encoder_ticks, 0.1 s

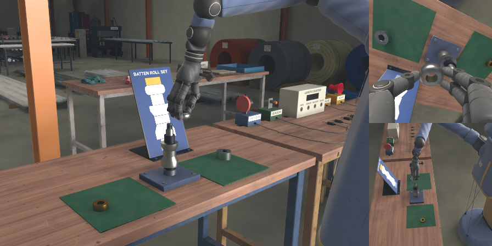R joints 121 41 -114 113 -72 10 65, 757 -203 224, 19 6 -98, -10 99 4, 47, tips 0 -35 176, 15 36 178, -15 33 177. Torso joints 645. Base. Camera -11 777 508, 59 -76 -25, -79 -61 1
3424,2517,752,3338,1234,2163,2792,47,0,-35,176,15,36,178,-15,33,177,645,0,0,2048

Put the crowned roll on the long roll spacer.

3427,2479,767,3328,1231,2179,2831,32,0,-16,171,15,19,174,-15,20,174,646,0,0,2048
